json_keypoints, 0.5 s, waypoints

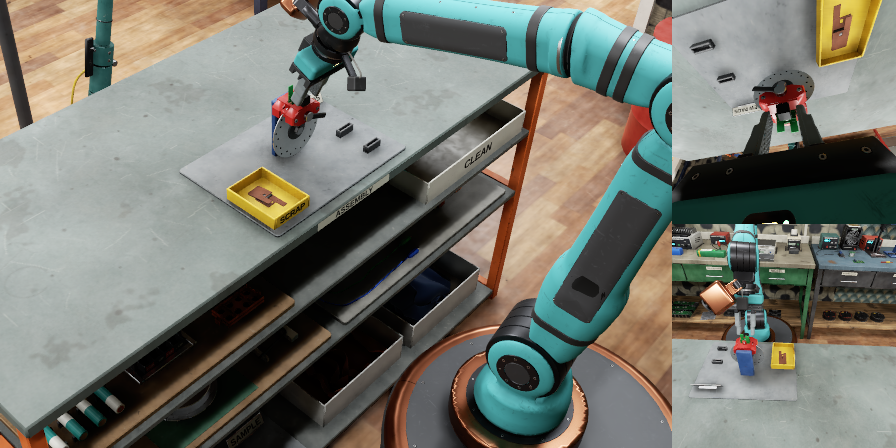R 565 90 166, 41 2 -91, -5 100 0, 34. Camera -399 1029 1071, 51 -54 -67, -70 -71 4
{"arm": {"points": [516.9, 87.6, 275.3, 566.9, 63.0, 165.7, 564.0, 117.0, 165.6]}}

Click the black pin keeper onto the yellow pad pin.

{"arm": {"points": [468.6, 84.7, 360.9, 520.2, 31.4, 251.4, 514.2, 142.8, 251.1]}}
